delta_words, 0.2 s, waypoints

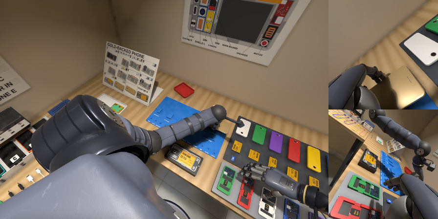R 361 627 128, -19 97 18, -70 -26 67, 96, tips 15 -12 123, 21 106 124, 4 106 125, -13 107 122, -28 104 102. L 294 676 453, 0 100 1, -53 1 -85, 73, tips 15 -3 125, 23 -91 125, 6 -91 125, -10 -41 57, -22 -41 51. Base. Head 51 51. Camera 716, 0 78 63, 100 0 0

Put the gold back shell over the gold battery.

R right 0 tipaway 0t500500500 L left 9 up 9 near 8 tipaway 0 close 14t501486501i500506501m500506499r499499499l501501501 B500500500 E499500
